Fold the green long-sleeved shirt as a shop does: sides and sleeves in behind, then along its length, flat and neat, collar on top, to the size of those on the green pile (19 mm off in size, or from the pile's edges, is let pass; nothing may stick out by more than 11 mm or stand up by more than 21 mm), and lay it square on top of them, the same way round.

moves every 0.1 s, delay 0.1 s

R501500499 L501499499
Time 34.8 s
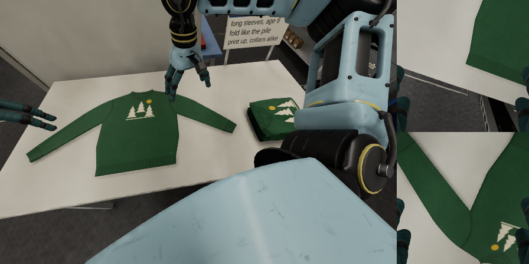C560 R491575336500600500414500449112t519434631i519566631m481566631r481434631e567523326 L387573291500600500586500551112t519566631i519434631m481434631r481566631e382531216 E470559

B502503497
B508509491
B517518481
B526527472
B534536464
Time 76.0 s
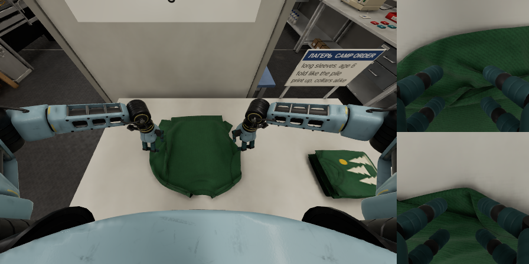C558 R550642325500600498531498405028t519478631i519522631m481521631r481479631e607558285 L449642324500600498518502598038t519527631i519473631m481473631r481527631e392557283 E500557

R498499550502503500500 L500499552502494500500
R498499546502503500500 L500499547502495500500
R498501540501503500500 L500501542502496501500
R498503536501503500500 L500502539501496501500
R498506533 L500506536501497500500
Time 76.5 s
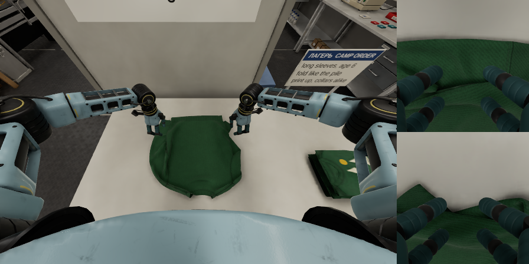C558 R548641345500600499527499404030t519477631i519523631m481523631r481477631e597559293 L449641345500600499511501599039t519527631i519472631m481472631r481527631e401559291 E500557

R498509531501502500500 L500509534501497500500
R498511529501502500500 L500511531501497500500
R498512526 L500512528
R498511521 L500512523501498501500
R498509515501501500500 L500510517
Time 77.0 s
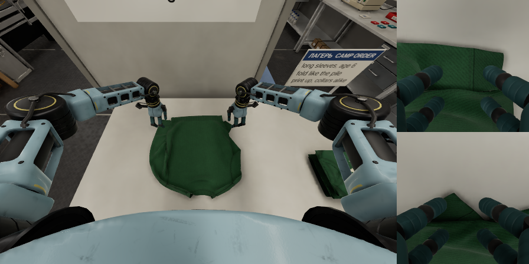C558 R547645358500600499524499403031t519477631i519524631m481523631r481477631e587563298 L449645358500600499507501600039t519527631i519472631m481472631r481527631e412563296 E500557

R499506508 L500506510501499500500
hold
hold
hold
hold
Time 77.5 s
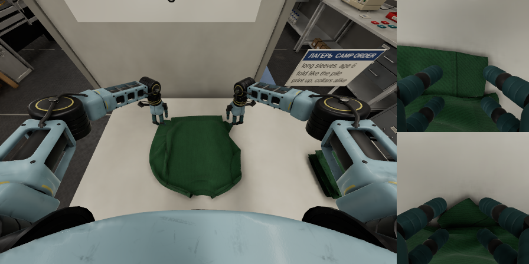C558 R547647362500600500523500403031t519477631i519524631m481523631r481477631e583565299 L449648363500600500505500600039t519527631i519472631m481472631r481527631e417565298 E500557

R500503499 L501503498
R499507500 L501508498
R499512499 L502512497
R499515499m500501500 L502515497
R499516498 L502516496
R499516499 L501515497
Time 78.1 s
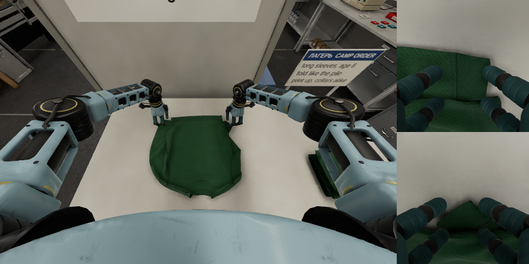C558 R547651362499600500523500403031t519477631i519524631m481523631r481477631e581567299 L449651363500600500505500600039t519527631i519472631m481472631r481527631e419567298 E500557

R500514499 L501513497
R500512499 L500512498
R500509498 L500509498
R500506498 L500507499
R500504498
